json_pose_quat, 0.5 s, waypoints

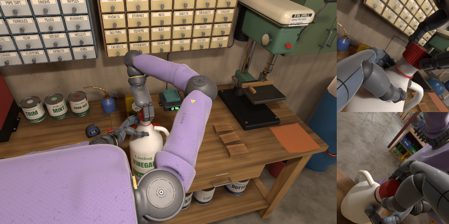R 428 -298 357, 5 2 -100, -100 -8 -5, 38, tips 17 12 105, 26 66 107, 7 66 107. L 430 -287 284, 1 -96 -26, -100 0 -1, 61, tips 17 -3 106, 26 -80 107, 7 -80 107. Camera -219 -194 918, 73 -22 -64, -26 -97 4
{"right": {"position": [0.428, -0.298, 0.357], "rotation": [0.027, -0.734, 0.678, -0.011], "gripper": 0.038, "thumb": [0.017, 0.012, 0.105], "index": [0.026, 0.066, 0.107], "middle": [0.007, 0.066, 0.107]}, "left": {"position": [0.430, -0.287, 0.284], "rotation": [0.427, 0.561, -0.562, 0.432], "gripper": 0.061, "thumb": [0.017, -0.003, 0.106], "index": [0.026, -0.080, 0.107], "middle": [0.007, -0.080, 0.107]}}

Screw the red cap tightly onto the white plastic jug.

{"right": {"position": [0.429, -0.298, 0.344], "rotation": [0.027, -0.734, 0.678, -0.012], "gripper": 0.022, "thumb": [0.019, 0.046, 0.096], "index": [0.026, 0.044, 0.099], "middle": [0.007, 0.054, 0.104]}, "left": {"position": [0.431, -0.287, 0.282], "rotation": [0.428, 0.566, -0.560, 0.429], "gripper": 0.046, "thumb": [0.015, -0.030, 0.103], "index": [0.026, -0.060, 0.105], "middle": [0.007, -0.069, 0.106]}}
